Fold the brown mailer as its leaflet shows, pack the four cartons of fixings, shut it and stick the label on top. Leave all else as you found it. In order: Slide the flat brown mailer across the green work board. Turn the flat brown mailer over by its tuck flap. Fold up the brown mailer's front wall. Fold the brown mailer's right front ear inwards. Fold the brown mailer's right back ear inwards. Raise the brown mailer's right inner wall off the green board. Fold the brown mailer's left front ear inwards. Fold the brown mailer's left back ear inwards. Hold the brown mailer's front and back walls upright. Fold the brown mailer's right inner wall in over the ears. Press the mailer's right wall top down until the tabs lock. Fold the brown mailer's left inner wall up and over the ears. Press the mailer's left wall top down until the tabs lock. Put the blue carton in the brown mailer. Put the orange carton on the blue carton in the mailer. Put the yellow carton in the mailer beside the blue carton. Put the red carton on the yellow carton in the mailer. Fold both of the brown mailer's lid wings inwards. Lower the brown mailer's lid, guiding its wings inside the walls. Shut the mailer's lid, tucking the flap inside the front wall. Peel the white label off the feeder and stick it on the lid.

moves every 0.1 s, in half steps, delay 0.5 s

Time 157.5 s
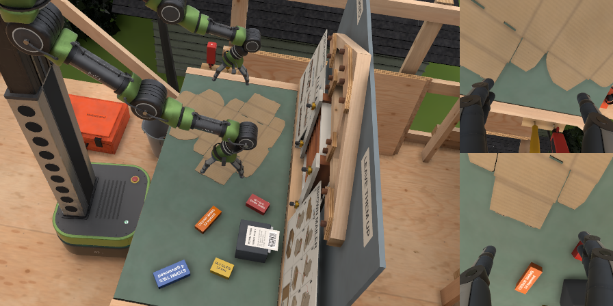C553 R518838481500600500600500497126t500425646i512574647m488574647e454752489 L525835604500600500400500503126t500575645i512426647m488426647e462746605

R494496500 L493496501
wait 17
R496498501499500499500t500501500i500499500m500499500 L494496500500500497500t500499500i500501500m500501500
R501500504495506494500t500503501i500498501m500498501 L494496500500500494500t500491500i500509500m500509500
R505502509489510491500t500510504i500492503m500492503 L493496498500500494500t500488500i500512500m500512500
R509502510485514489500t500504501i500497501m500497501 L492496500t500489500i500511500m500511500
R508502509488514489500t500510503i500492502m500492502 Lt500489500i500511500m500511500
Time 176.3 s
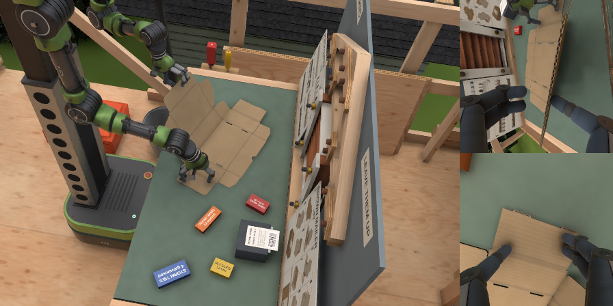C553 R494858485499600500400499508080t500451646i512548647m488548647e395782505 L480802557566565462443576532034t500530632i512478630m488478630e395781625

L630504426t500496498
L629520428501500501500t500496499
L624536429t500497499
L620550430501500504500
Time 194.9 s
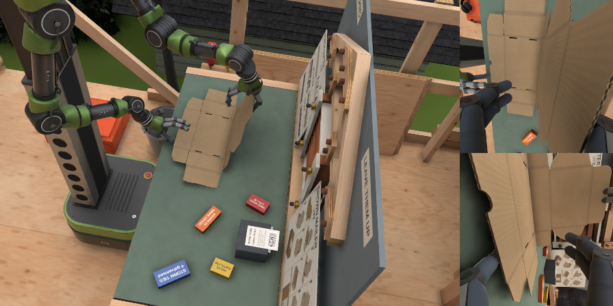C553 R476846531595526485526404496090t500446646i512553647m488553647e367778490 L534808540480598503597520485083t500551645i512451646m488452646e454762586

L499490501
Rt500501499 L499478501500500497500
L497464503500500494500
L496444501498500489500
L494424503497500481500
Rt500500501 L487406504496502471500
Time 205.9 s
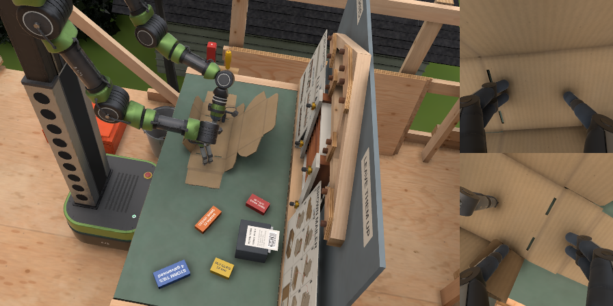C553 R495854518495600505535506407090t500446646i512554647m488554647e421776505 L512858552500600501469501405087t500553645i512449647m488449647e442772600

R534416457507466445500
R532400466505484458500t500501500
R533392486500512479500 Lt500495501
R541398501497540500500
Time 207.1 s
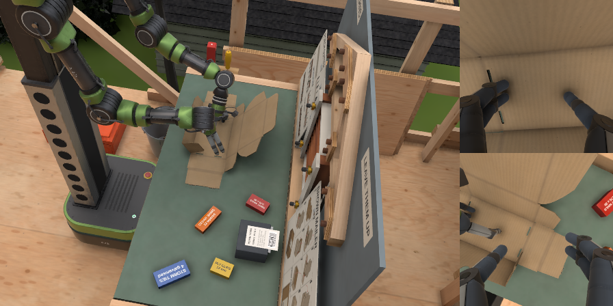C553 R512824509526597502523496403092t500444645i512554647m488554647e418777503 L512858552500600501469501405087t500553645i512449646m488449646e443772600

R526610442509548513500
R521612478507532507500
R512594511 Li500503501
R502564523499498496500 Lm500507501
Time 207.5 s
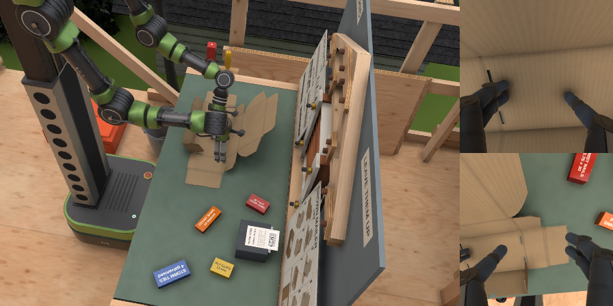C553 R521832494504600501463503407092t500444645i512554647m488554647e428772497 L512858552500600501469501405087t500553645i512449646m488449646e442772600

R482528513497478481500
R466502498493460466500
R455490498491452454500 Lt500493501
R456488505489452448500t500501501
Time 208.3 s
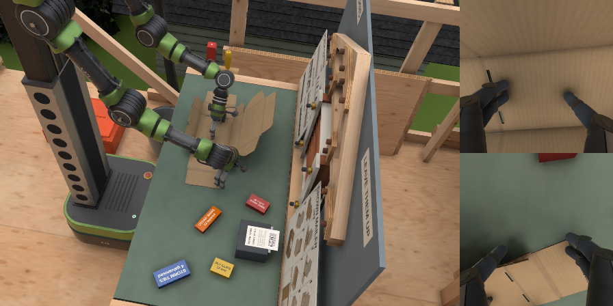C553 R522853488510599504456508411092t500444645i512554647m488554647e428772494 L512858552500600501469501405087t500552646i512449646m488449646e442773600

R496510582486480467500
R512508591491488481500
R536508591495494491500
R547506579496496496500t500497499
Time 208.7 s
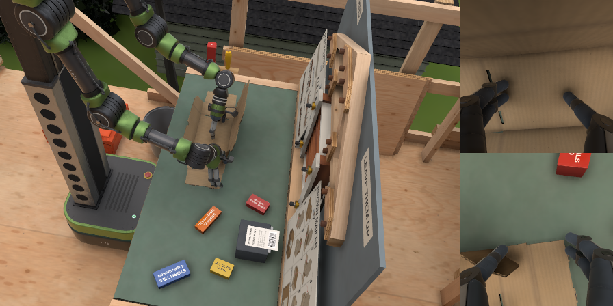C553 R516852492544590501485508401091t500446646i512554647m488554647e411779500 L512858552500600501469501405087t500552646i512448647m488448647e442772600

R538504552t500496499
hold
hold
hold
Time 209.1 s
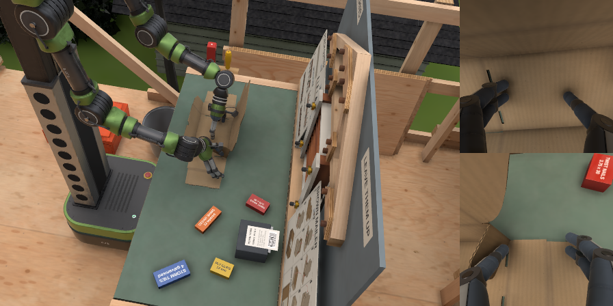C553 R518853506557583500496503400089t500448646i512554647m488554647e405780504 L512858552500600501469501405087t500552646i512449647m488449647e443772600

Li500504501
hold
hold
hold
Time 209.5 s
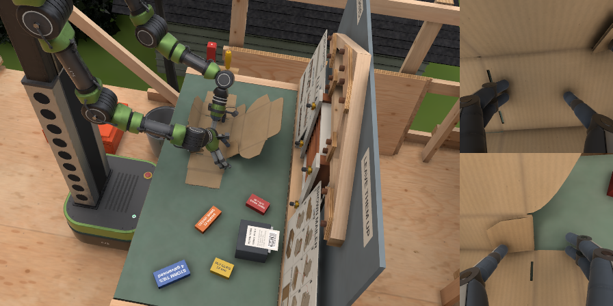C553 R523854513557582499497501400092t500445645i512554647m488554647e409779505 L512858552500600501469501405087t500553646i512449647m488449647e443772600

R500500500 Lt500492500
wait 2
Rt500501500
hold
R497500497 Lt500494501
R486498488
R476490476501502501500
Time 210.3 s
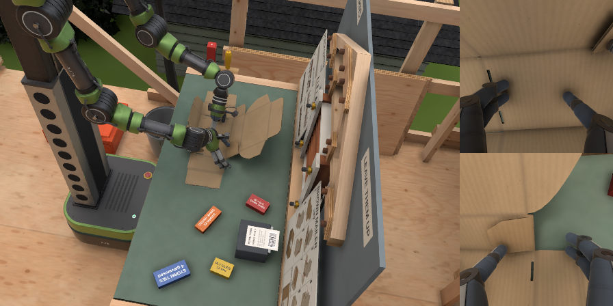C553 R522854513557582500497502400093t500444645i512554647m488554647e409779505 L512858552500600501469501405085t500551645i512449647m488449647e443772600

R468474461t500501500
R467454454 Lt500495501
R471438453501502501500
R474430459t500507500i500495499m500494500
R471430467503502506500t500513496i500489498m500488497
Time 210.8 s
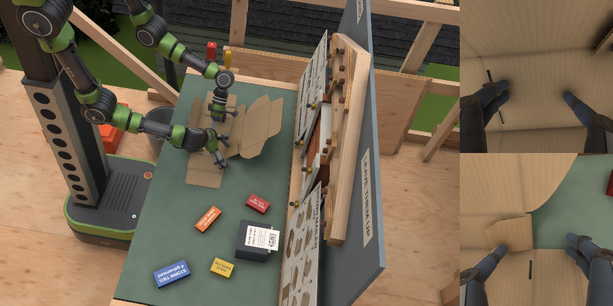C553 R520853511557582500496502400092t500444645i512554647m488554647e407780504 L512858552500600501469501405085t500551645i512449647m488449647e443772600

R462434472502502509500t500513495i500489497m500488496
R445444477505502514500t500514489i500487491m500487490
R432452481506500519500t500513487i500486485m500487486
R422462479506500524500t500512489i500488487m500489488 Lt500496500
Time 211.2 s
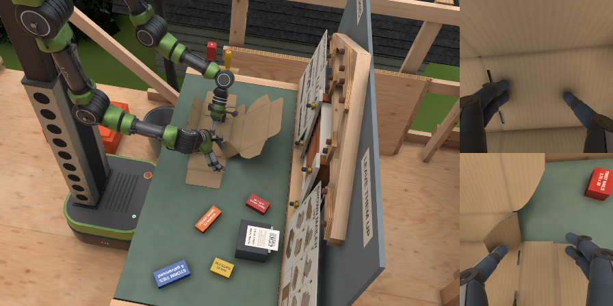C553 R515842502557582500495503400086t500448645i512552647m488551647e400781504 L512858552500600501469501405085t500551646i512449647m488449647e443772600

R422470476507500529500t500510494i500490492m500490493
R429488469508502533500t500501500i500499500m500499500
R444504462511502536500t500505497i500495498m500495498 Lm500506500
R466528456513502539500t500504499i500495499m500495499 Lt500496501i500503500
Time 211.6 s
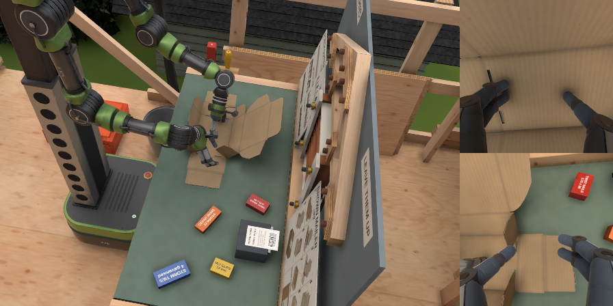C553 R506833499551586502494505400055t500464636i512536639m488536638e395782505 L512858552500600501469501405085t500551646i512449647m488449647e443772600

R488546454513500539500t500506497i500495498m500495498
R514562455511500536500t500500501i500499500m500499500
R529570458510500532500t500502500i500498500m500498500
R537572464509502525500t500506498i500495499m500495499 Lt500496501
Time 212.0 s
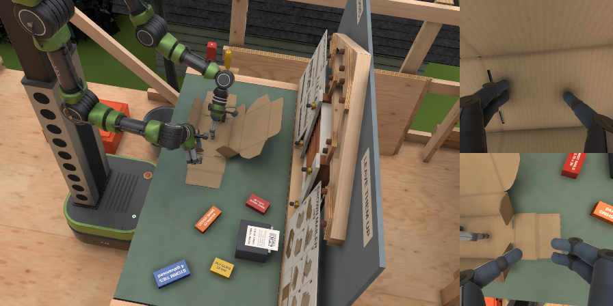C553 R493830494534594506492509401040t500471630i512529632m488528632e393782505 L512858552500600501469501405085t500552645i512449647m488449647e443772600

R537568469507502520500t500500501i500499500m500500501 Lm500504501
R531564478505502514500t500499501m500500501
R525562486502500511500i500501501 Lt500497501
R513560494 Li500502501m500504501
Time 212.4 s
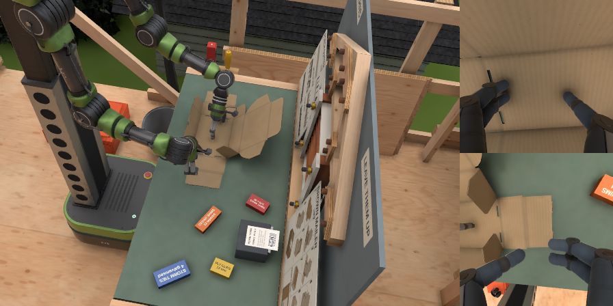C553 R493840486513598513490515402032t500475629i512525630m488524630e406780498 L512858552500600501469500405085t500552645i512449646m488450646e443772600

R506554500 Lm500503501
R501546501
R500534503
Lm500503501
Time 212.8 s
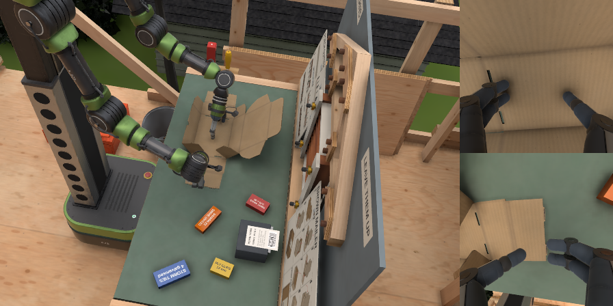C553 R499853481502598517487518402030t500476629i512523630m488523631e421774491 L512858552500600500469500405085t500551646i512449646m488450646e443772600

Lt500498500
hold
Li500503501m500502501
hold
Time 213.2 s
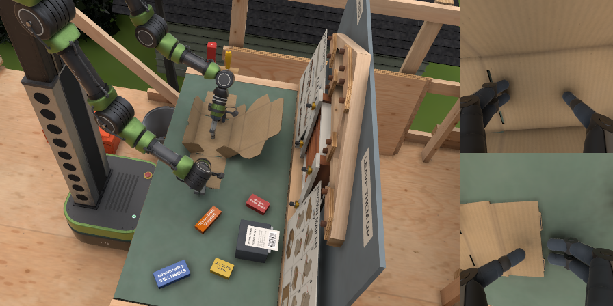C553 R499860481502598517487517402030t500476629i512523631m488523631e426772488 L512858552500600500469500405085t500551646i512449646m488450646e443772600

Lt500499500
hold
R501500501 Lt500499501
hold
Lt500499501m500501501
R500500503
hold
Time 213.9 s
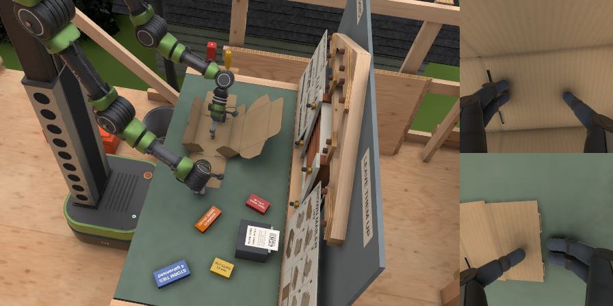C553 R499861481502598517487517402030t500476629i512523631m488523631e426772488 L512858552500600501469501405085t500551645i512449647m488450647e443772600

Lt500500501i500502501m500500501
hold
R501502501
R500506503
R502506509 Lt500501500
R502504517 Lm500499500
R502504523 Li500502500
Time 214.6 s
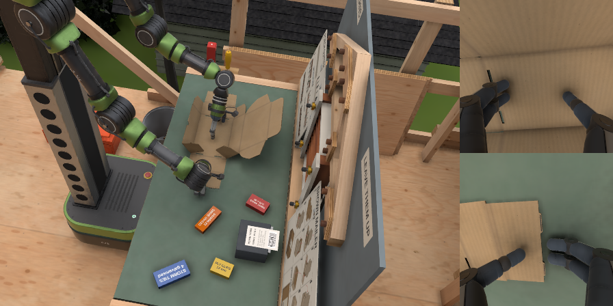C553 R499861481502598517487517402030t500476629i512523631m488523631e426772488 L512858552500600501469501405085t500551646i512449647m488450647e443772600

R501502526 Lt500501499
R502498520
R501492516 Lm500498501
R501484513504500499500m500498499
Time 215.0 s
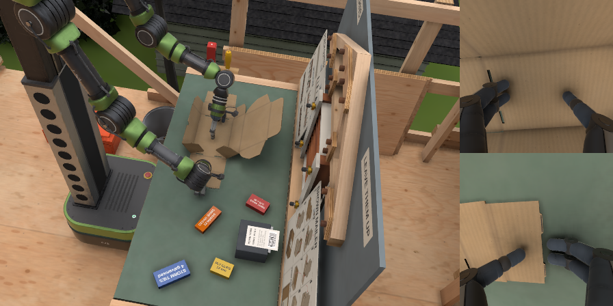C553 R500862482502599517487517402030t500476629i512523631m488523631e426772489 L512858552500600501469501405085t500551646i512449647m488450647e443772600

R501474513507500496500i500496499 Lt500502501
R499466514512502492500m500495498
R500460518515502489500i500493498m500493498 Lt500503501
R500458524518502487500i500492497m500492497 Lm500499500
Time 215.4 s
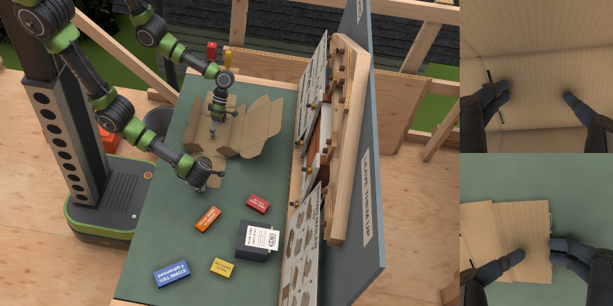C553 R500861485502599517487517402033t500476629i512526632m488526632e425772490 L512858552500600501469501405085t500551645i512449646m488449647e443772600

R501458531519504483500i500491497m500491497
R502460538522504483500i500490496m500490497 Lt500504500
R502464544525504483500i500490497m500490498
R505466541526504484500i500499500m500496500 Li500504501
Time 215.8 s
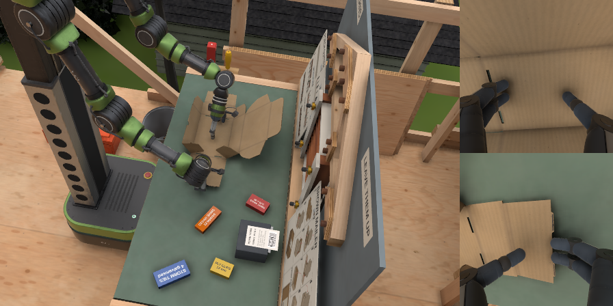C553 R500856486506597522487523403035t500476629i512528632m488528632e422774491 L512858552500600501469501405085t500551645i512448647m488449647e443772600

R504470537525506486500i500503501m500502501 Li500503501
R504476529520504490500i500504502
R502482523513502494500i500503501m500503501 Li500502501
R501480507509500498500
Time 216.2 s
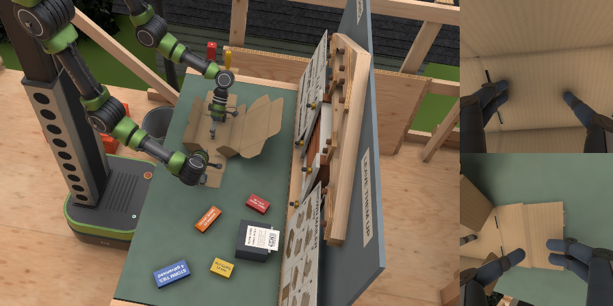C553 R501848493517592535488537408026t500476629i512519629m488519629e416776493 L512858552500600501468501405087t500553645i512449646m488449646e443772600

R498476491507500499500 Li500502501
R495484464 Lm500499501
R492502440m500501500
R493534423501500501500
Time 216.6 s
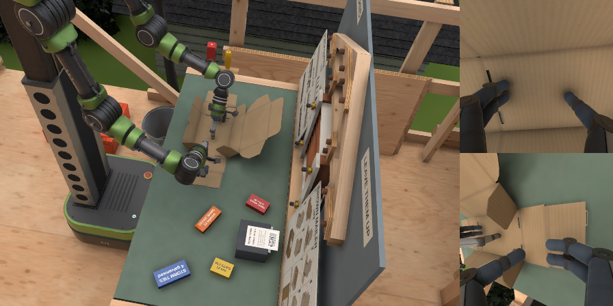C553 R501844498523587544489548413029t500476629i512522630m488522630e413777494 L512858552500600501468501405087t500553645i512449646m488449646e443772600

R493562420504498504500 Lt500501501i500501501
R495574435504496507500
R498572467502494511500
R500560503496492514500
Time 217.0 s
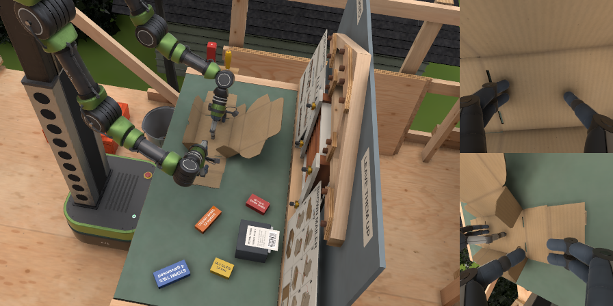C553 R501842491523585547489550414029t500476629i512522630m488523630e414777492 L512858552500600501468501405087t500553645i512449647m488449647e443772600

R500542530489494512500 Lt500502500m500499501
R503526545481496509500 Lt500498500i500503500m500502500
R504516558473500503500 Lt500494500i500506500m500505500
R508508568469502498500 Lt500490500i500508500m500508500
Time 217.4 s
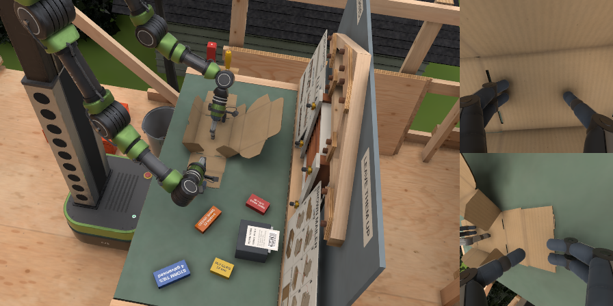C553 R500853481520585549488552415030t500476629i512523630m488523630e426769480 L512858552500600501468501405086t500552646i512449647m488448647e443772600

R507500571471504494500 Lt500492500i500507500m500507500
R506496567481504493500 Lt500494500i500505500m500506500
R504496553495504494500 Lt500496501i500503501m500504501
R505488536506502495500 Lt500498501m500503501
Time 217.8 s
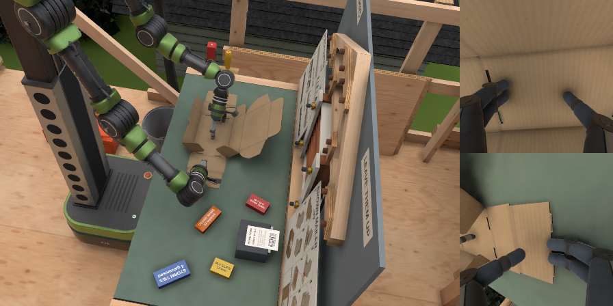C553 R501859488514591539488541410030t500476629i512523630m488523630e428770484 L512858552500600500468501405086t500552646i512448646m488448646e443772600

R503474524510500496500 Li500501501m500502501
R503458521509500498500 Lt500499500
R503448524507500499500
R504444531506500500500 Lm500501500
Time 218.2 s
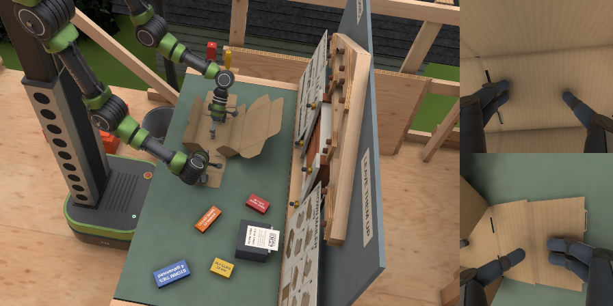C553 R502859499517594529487532406030t500476629i512523630m488523630e417776495 L512858552500600500468500405085t500551645i512450646m488449646e443772600

R503444540506500500500 Lt500500501
R506448546507500499500
R504456550510500499500 Li500500501
R507464550510500499500
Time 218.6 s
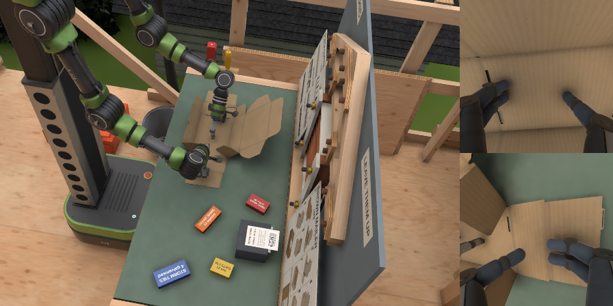C553 R503852503519592534488536408030t500476629i512523630m488523630e415777497 L512858552500600501468501405085t500551645i512450646m488449646e443772600

R507472550510500499500
R507480550507500499500
R506488546507500499500 Lt500501500
R502492523504500496500
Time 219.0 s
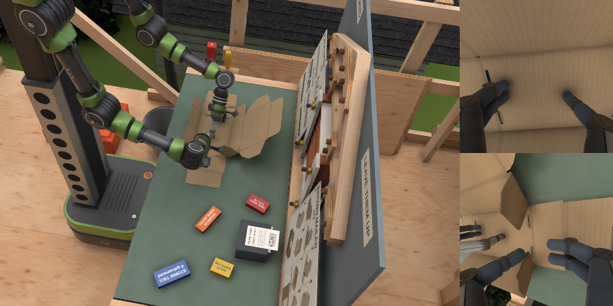C553 R503843511519591538488540409030t500476629i512523630m488523630e411779499 L512858552500600500468500405085t500551646i512450646m488449646e443772600

R496494471505504490500
R492484422504508483500
R492458395504512478500
R495438386504512478500
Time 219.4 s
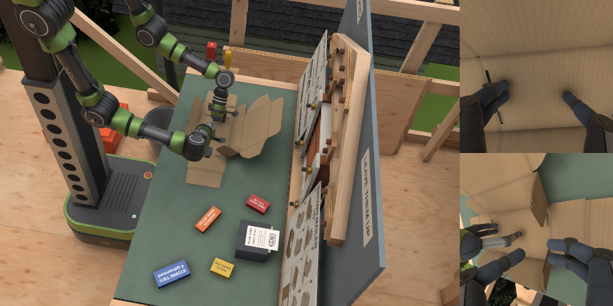C553 R505839519519589542488544411030t500476629i512523630m488523630e410779501 L512858552500600500468500405085t500551646i512450646m488449646e443772600

R495436384505512479500
R497450395507510483500
R498472432
R499488469502502496500
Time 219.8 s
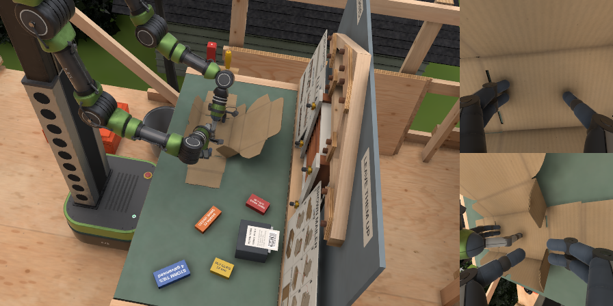C553 R504835506530585543488548413030t500476629i512523630m488523630e407780500 L512858552500600500468501405085t500551645i512450646m488449646e443772600

hold
hold
hold
R497520497492498509500
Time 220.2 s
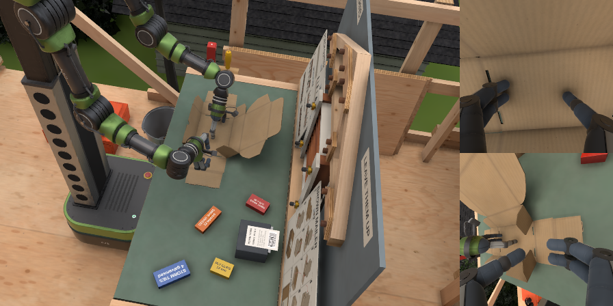C553 R503827490540580544488552415030t500476629i512523630m488523630e406779496 L512858552500600500468501405085t500551645i512450646m488449646e443772600

R495548488483494520500
R490592474468488537500
R488626465458484549500
R485640465458484549500
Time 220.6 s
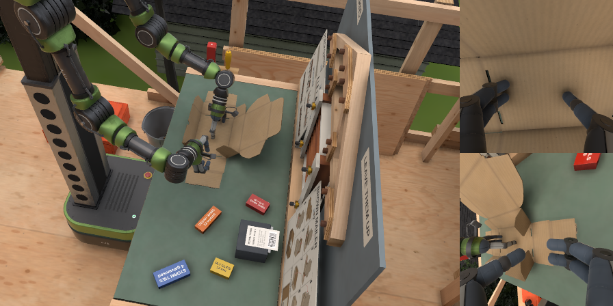C553 R503827490540581544489552415030t500476629i512523630m488523630e406779495 L512858552500600500468501405085t500551645i512450646m488449646e443772600

R489632472465486542500
R491598484477492526500
R496564496
R497536503497500503500
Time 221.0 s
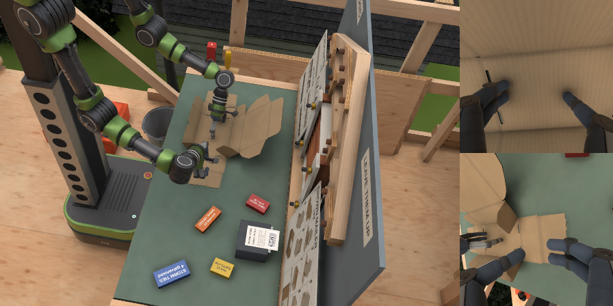C553 R501840486522592532486536408030t500476629i512523630m488523630e413777493 L512858552500600500468501405085t500551645i512450646m488449646e443772600

R498520507501500501500
R501508513503500500500
R502504517
R502502520504500499500
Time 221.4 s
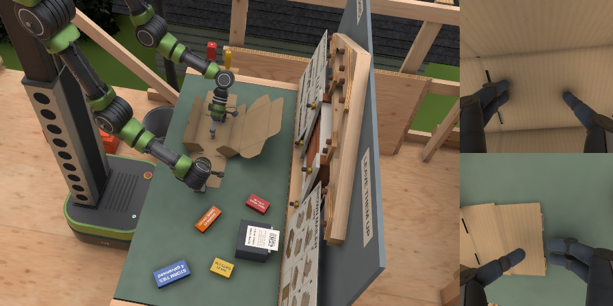C553 R499861482502598518486518403030t500476629i512523630m488523630e425772489 L512858552500600500468501405085t500551645i512450646m488449646e442773600

R502500520510500499500i500501501m500500501
R501498516517500498500
R499496511521500497500
R500498508519500497500
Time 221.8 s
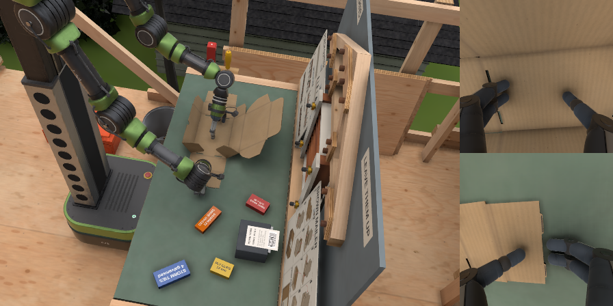C553 R500862483502598519486519403030t500476629i512522630m488523630e426771489 L512858552500600500468501405085t500551645i512450646m488449646e443772600

hold
Rm500497500
Ri500497500
Rm500496500
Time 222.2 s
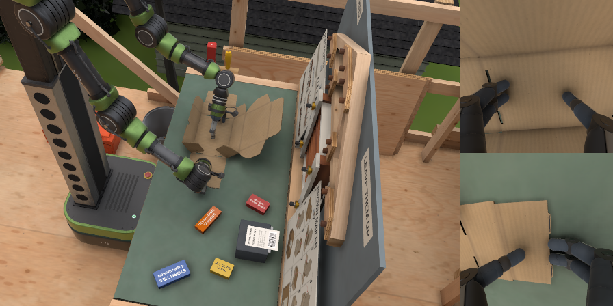C553 R500861485504597526486526404032t500476629i512525631m488525631e428771487 L512858552501600500468501405085t500551645i512450646m488449646e443772600

Ri500496500
Rm500495500
hold
R499500511503500500500i500495500m500495500
R499496514506500500500m500494499
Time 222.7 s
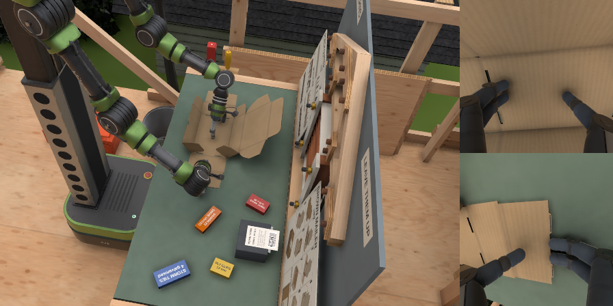C553 R500861485504595530487530406032t500476629i512525631m488525631e429770486 L512858552500600500468500405084t500550645i512449646m488449646e443772600

R499492514507500499500i500495499
R499488514507498499500i500494498m500493498
R501482516506500497500i500493497m500492497
R500476518504500496500i500492497m500491497
R500470521502502493500i500491496
R500464527502502490500i500490496m500490496
R500462533502504487500m500489496
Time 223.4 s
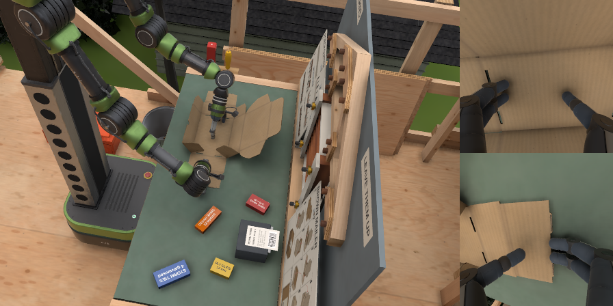C553 R500859485505595532487533406033t500476629i512526632m488526632e428770486 L512858552500600500468500405084t500550645i512449646m488449646e443773600

R502464538505506485500i500491497
R502466544509506486500i500492497m500490498
R503470548515504487500
R503476548518504487500i500496500m500494502
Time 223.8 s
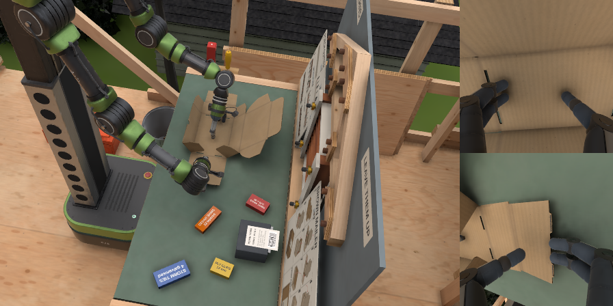C553 R500855486508594532487533407032t500476629i512525631m488526631e423773488 L512858552500600500468500405084t500549645i512448646m488449646e443772600

R502480547521506487500i500502501m500498503
R501484537518504490500i500506503m500502505
R500486524513502494500m500505506
R497480505510500496500m500507506
